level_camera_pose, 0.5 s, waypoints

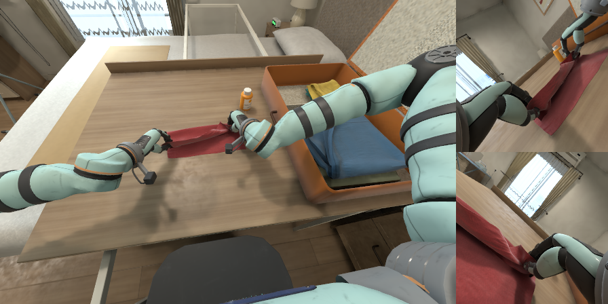R 24 401 369, -21 91 36, -22 -40 89, 0, tips 12 37 103, 18 44 104, 4 45 104. L -178 398 282, 23 90 37, -15 41 -90, 0, tips 13 -39 102, 18 -46 104, 4 -46 104. Base. Head -9 46. Camera 429, 2 84 55, 100 -3 0
R506600342479591536478460589000t500500500i500500500m500500500 L455600321523590537485541410000t500500500i500500500m500500500 B500500500 E500500

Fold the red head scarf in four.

R506601341482594528477469592011t500489502i500508501m500507501 L455600319523594527482531407011t500513503i499495501m500495501
